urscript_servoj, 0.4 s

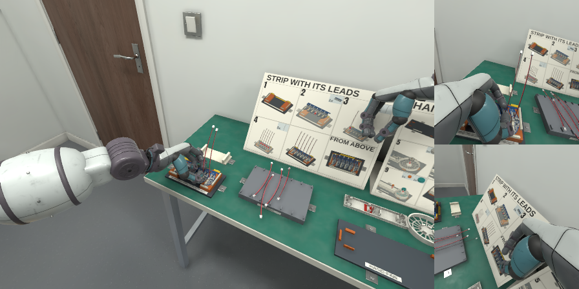R joints 91 59 -39 93 84 -84 13, 764 -381 197, -24 19 -95, 94 31 -17, 14, tips 21 40 153, 30 75 154, 6 75 154. L joints 85 59 -69 114 61 -32 69, 717 99 40, -4 -71 -70, -100 6 0, 3, tips 24 -42 133, 27 -75 135, 9 -54 93. Torso joints 368. Base. Camera 242 8 531, 79 8 -61, 10 -100 0
servoj([1.5829, 1.0356, -0.6869, 1.6232, 1.4677, -1.4674, 0.2249]) # right
rq_move(224) # right
set_thumb([0.021, 0.040, 0.153]) # right
set_index([0.030, 0.075, 0.154]) # right
set_middle([0.006, 0.075, 0.154]) # right
servoj([1.4832, 1.0264, -1.2002, 1.9837, 1.0587, -0.5525, 1.2043]) # left
rq_move(250) # left
set_thumb([0.024, -0.042, 0.133]) # left
set_index([0.027, -0.075, 0.135]) # left
set_middle([0.009, -0.054, 0.093]) # left
set_torso([0.368])
set_base([0.000, 0.000, 0.0000])

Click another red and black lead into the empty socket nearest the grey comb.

rq_move(225) # right
set_thumb([0.022, 0.040, 0.153]) # right
set_index([0.030, 0.076, 0.155]) # right
set_middle([0.006, 0.075, 0.155]) # right
servoj([1.4847, 1.0262, -1.2031, 1.9806, 1.0674, -0.5533, 1.1941]) # left
set_thumb([0.024, -0.044, 0.133]) # left
set_index([0.026, -0.074, 0.135]) # left
set_base([0.000, 0.000, -0.0002])
